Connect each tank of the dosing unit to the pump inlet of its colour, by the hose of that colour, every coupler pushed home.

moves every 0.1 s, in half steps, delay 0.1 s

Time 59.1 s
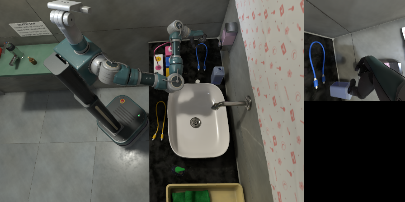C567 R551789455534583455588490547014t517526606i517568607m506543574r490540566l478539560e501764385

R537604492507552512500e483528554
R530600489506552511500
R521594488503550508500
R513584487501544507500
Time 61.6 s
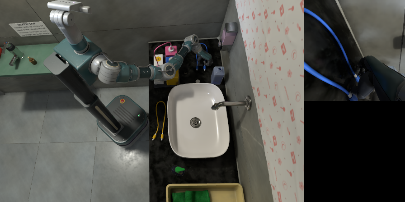C567 R560836449495586449600500491010t517529607i518565608m506543575r490540566l478539559e491775408

R498502497t500504499i500495500
Ri501495500
Rt501502500i501495500
Rt500502500i500495500
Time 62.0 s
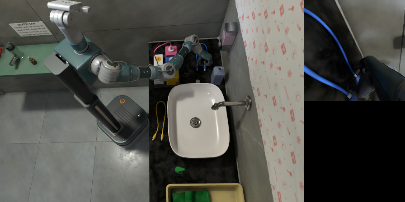C567 R560836448495586449600500491002t517534606i519559607m506543574r490540566l478539559e491775408

Rt500503500i500496500
Ri500496501
Rt500503500i500496500
Rt501503498i501496498m500500499r500500499
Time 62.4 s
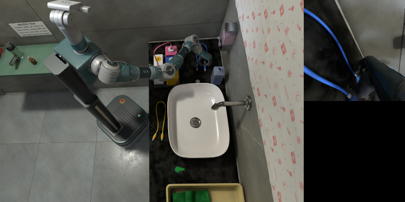C567 R560836448495586449600500491000t517536607i519556608m506543574r490540566l478539559e491775408

R494502499500500500500t501510494i502489494m500500497r500500497l501500498
R494494499506498501500t503518488i504482488m500500497
R494480499515498503500t503524483i505478483m500500497r500500497l501500497
R490462497529496505500t503521486i505481486m500500497r500500497
